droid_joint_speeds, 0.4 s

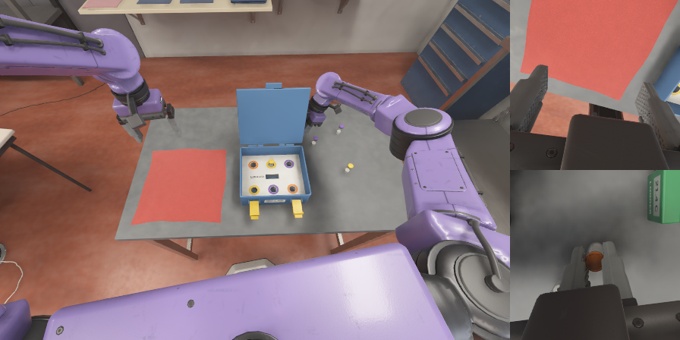R joints 84 35 69 48 -36 -81 -69, 627 -296 39, -3 28 -96, 99 12 0, 18. L joints 151 7 15 99 1 -65 38, 514 184 254, 0 0 -100, 0 -100 0, 94. Torso joints 837. Base. Head -10 60. Camera 116 -12 676, 49 -9 -87, -17 -98 0

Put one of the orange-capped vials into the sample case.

[0.32, 0.51, -0.03, 0.77, -0.19, 0.02, 0.52, 0.87, 0.01, 0.00, 0.00, 0.01, 0.00, 0.00, 0.00, 0.00, 0.000, 0.000, 0.000, 0.000, 0.00, 0.00]
